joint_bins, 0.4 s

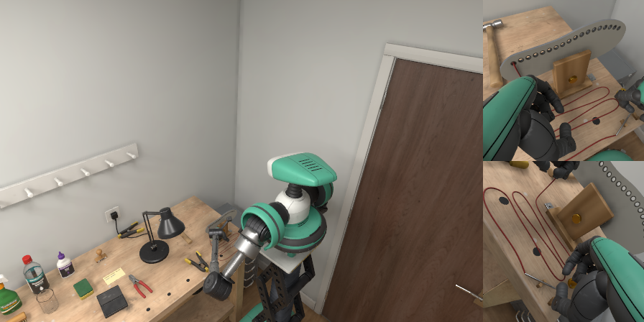R joints 5 37 -59 123 -7 -66 44, 302 -38 52, 7 -6 -100, 91 41 4, 4, tips 18 33 106, 18 61 108, 6 44 74, -10 40 66, -22 39 60. L joints -1 52 -31 123 46 -50 47, 339 101 108, -22 -50 -84, -98 15 16, 7, tips 17 -31 106, 18 -63 108, 6 -44 74, -10 -40 66, -22 -39 60. Torso joints 455. Base. Camera -566 968 1406, 58 -62 -52, -72 -70 3

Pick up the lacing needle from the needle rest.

133 121 122 116 122 119 130 11 128 128 128 128 128 128 128 128 128 128 128 128 128 128 128 128 128 128 128 128 128 128 18 128 128 128 128 128 128 128 128 128 128 128 128 128 128 128 128 128 128 128
